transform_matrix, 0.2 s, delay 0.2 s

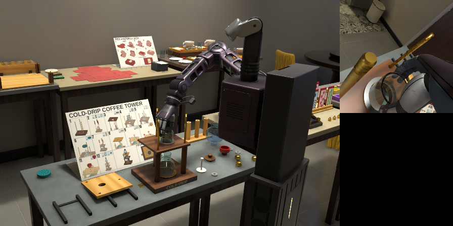R 367 58 216, 0 0 -100, -8 100 0, 49, tips 13 8 105, 20 70 106, 5 69 105, -9 35 47, -18 34 43. Base. Camera -497 1104 777, 60 -73 -33, -77 -64 3
matrix: -0.997 -0.078 0.000 0.367 -0.078 0.997 -0.003 0.058 0.000 -0.003 -1.000 0.216; gripper: 0.049; thumb: 0.013 0.008 0.105; index: 0.020 0.070 0.106; middle: 0.005 0.069 0.105; ring: -0.009 0.035 0.047; little: -0.018 0.034 0.043
base: 0.000 0.000 0.000

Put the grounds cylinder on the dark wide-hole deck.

matrix: -0.997 -0.078 0.000 0.367 -0.078 0.997 -0.004 0.058 0.000 -0.004 -1.000 0.212; gripper: 0.035; thumb: 0.013 0.022 0.104; index: 0.020 0.064 0.105; middle: 0.005 0.062 0.104
